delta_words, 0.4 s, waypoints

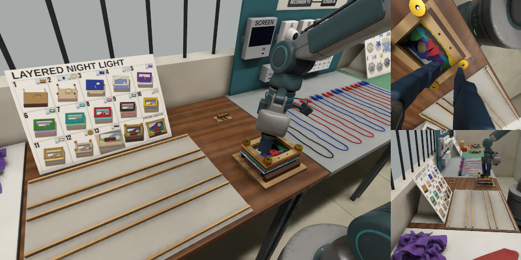R 217 395 474, -6 99 -13, -41 -15 -90, 33. Base. Camera 503, 3 59 81, 100 -5 0

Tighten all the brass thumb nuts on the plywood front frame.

R right 14 down 4 near 23 tipnear 1 ccw 50 B500500500
